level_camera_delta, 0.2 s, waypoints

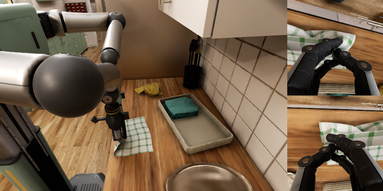R -129 530 476, 4 100 2, -14 -2 99, 0, tips 0 -7 144, 23 -7 143, 0 9 149, -23 -5 144. L -157 525 620, 5 100 0, -19 1 98, 0, tips 0 5 144, 23 2 144, 0 -12 148, -23 6 143. Base. Camera 1524, -2 55 84, 100 4 0

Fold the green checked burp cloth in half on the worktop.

R501501500499497502500t500510495i500501501m500484494r500499499 L499502499500498502500t500488493i500502498m500515494r500500500 B500500500
